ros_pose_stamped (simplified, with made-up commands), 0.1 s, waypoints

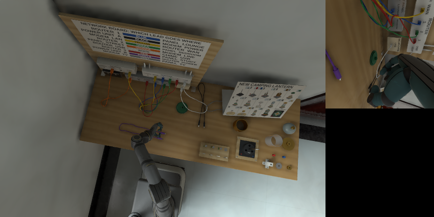R 504 96 112, -4 -69 -72, 100 -6 0, 17, tips 14 19 91, 14 60 92, 5 37 62. Base. Camera 411 88 1356, 19 2 -98, 18 -98 1
pose: {position: {x: 0.5044, y: 0.0960, z: 0.1115}, orientation: {x: 0.677, y: 0.635, z: -0.272, w: 0.256}}
gripper: {position: 0.0168}
thumb: {thumb_x: 0.0135, thumb_y: 0.0188, thumb_z: 0.0908}
index: {index_x: 0.0142, index_y: 0.0600, index_z: 0.0919}
middle: {middle_x: 0.0051, middle_y: 0.0365, middle_z: 0.0624}
base: {forward: 0.0000, left: 0.0000, turn_left: 0.000}

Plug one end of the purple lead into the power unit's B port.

pose: {position: {x: 0.5037, y: 0.0940, z: 0.0475}, orientation: {x: 0.676, y: 0.635, z: -0.272, w: 0.256}}
thumb: {thumb_x: 0.0136, thumb_y: 0.0187, thumb_z: 0.0908}
index: {index_x: 0.0139, index_y: 0.0598, index_z: 0.0923}
middle: {middle_x: 0.0051, middle_y: 0.0366, middle_z: 0.0618}
base: {forward: 0.0001, left: 0.0008, turn_left: 0.000}
